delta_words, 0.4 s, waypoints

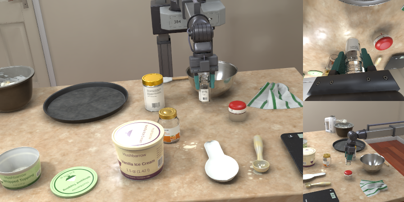R 139 590 1286, 0 98 -19, 100 0 1, 42. Camera 715, -4 44 90, 100 9 0

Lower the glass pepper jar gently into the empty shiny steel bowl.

R up 58 tipaway 1 close 8
